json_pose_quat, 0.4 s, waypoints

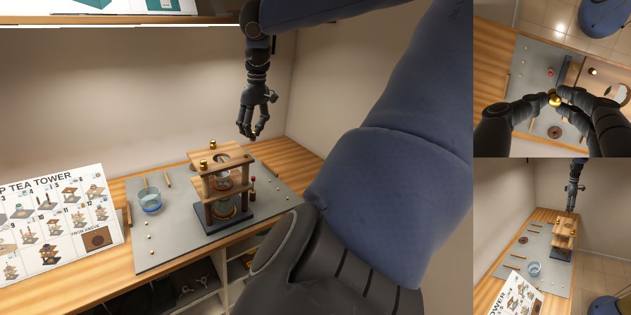R 371 -741 1145, 1 0 -100, 36 93 1, 10, tips 0 -16 176, 15 16 178, -15 16 178. Base. Head -62 32. Camera 94 -88 1483, 40 -75 -53, -88 -47 0
{"arm": {"position": [0.371, -0.741, 1.145], "rotation": [0.004, 0.185, 0.983, 0.002], "gripper": 0.010, "thumb": [0.000, -0.016, 0.176], "index": [0.015, 0.016, 0.178], "middle": [-0.015, 0.016, 0.178]}, "base": [0.000, 0.000, 0.000], "head": [-1.083, 0.557]}

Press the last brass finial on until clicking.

{"arm": {"position": [0.359, -0.670, 1.167], "rotation": [0.001, 0.236, 0.972, 0.003], "gripper": 0.000, "thumb": [0.000, 0.000, 0.169], "index": [0.015, 0.003, 0.172], "middle": [-0.015, 0.002, 0.173]}, "base": [0.000, 0.000, 0.001], "head": [-1.080, 0.558]}
